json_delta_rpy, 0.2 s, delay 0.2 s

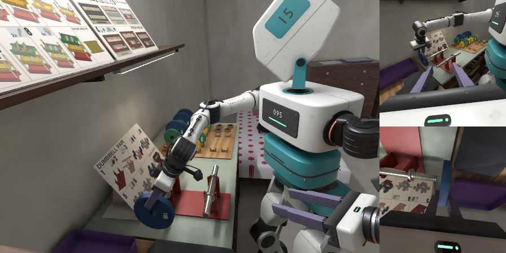R 653 10 165, 49 -28 -83, 49 87 0, 24. L 326 285 284, 36 -88 -31, -93 -38 0, 64. Base. Camera 638 640 695, -22 -89 -40, -96 28 -10

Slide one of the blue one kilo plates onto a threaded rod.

{"right": {"position": {"x": 0.1, "y": 0.4, "z": -2.0}, "grip": 0.07}}
